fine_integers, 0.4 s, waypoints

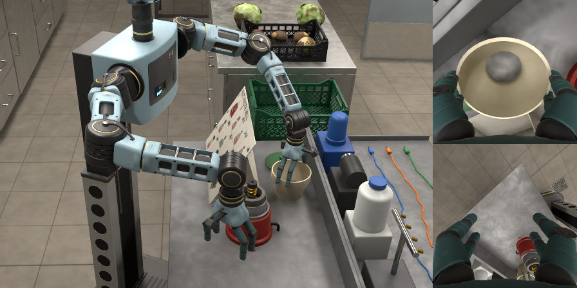R 495 -429 319, 0 0 -100, -96 27 0, 90, tips 18 -53 131, 19 53 131, -19 53 131, -19 -53 131. L 508 227 92, 0 0 -100, -18 -98 0, 112, tips 20 74 125, 19 -78 124, -19 -78 123, -19 75 126. Base. Camera 813 -1420 1292, -29 79 -55, 93 36 2
49536,-42876,31858,-18978,24998,34,9033,1829,-5311,13137,1857,5342,13085,-1857,5297,13112,-1857,-5342,13110,50788,22730,9220,31278,-2788,13,11170,1960,7387,12516,1857,-7761,12375,-1857,-7795,12317,-1857,7480,12555,0,0,0

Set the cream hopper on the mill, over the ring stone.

49612,-42764,31876,-18989,25006,22,9016,1828,-5290,13141,1857,5349,13078,-1857,5304,13104,-1857,-5423,13145,50717,19448,16708,31288,-2661,117,11170,1884,3869,13282,1857,-1717,13171,-1857,-2275,13202,-1857,1783,13202,5,1,2
